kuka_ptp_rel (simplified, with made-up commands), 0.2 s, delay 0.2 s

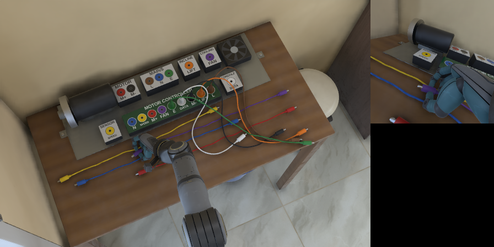R joints 6 46 -4 90 83 31 -67, 614 33 11, 1 49 -87, 100 -2 0, 1, tips 14 28 90, 19 47 91, 5 36 58. Torso joints 492. Base. Camera 153 65 1424, 32 -14 -94, -41 -91 -1

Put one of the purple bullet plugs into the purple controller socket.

PTP_REL {A1 -2.83, A2 -5.74, A3 -0.40, A4 3.91, A5 0.42, A6 -8.22, A7 -2.66}
GRIP(0.0)
SET_middle({middle_x 0.0, middle_y 0.0, middle_z -2.5})
